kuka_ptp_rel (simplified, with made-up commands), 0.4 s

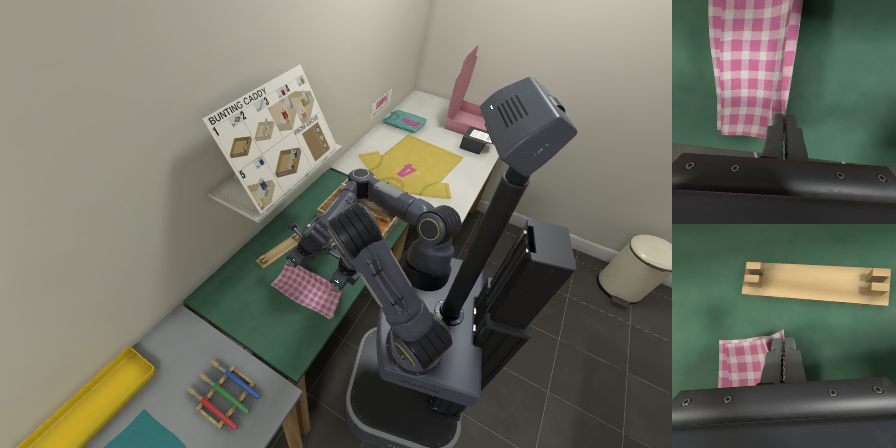R joints 29 86 73 108 -126 91 95, 527 -72 47, 50 -6 -86, -26 -96 -8, 2. L joints -35 47 10 122 -66 34 87, 335 -18 46, 22 1 -97, -27 -96 -7, 2. Torso joints 470. Base. Camera 167 640 1065, 19 -67 -72, -96 -29 2

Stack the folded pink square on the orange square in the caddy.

R: PTP_REL {A1 -1.38, A2 -9.11, A3 6.78, A4 -0.07, A5 10.99, A6 5.89, A7 -4.29}
R: GRIP(0.0)
L: PTP_REL {A1 2.93, A2 -9.87, A3 9.74, A4 -3.09, A5 14.60, A6 8.80, A7 -11.76}
L: GRIP(6.1)
SET_torso({t1 -1.0})
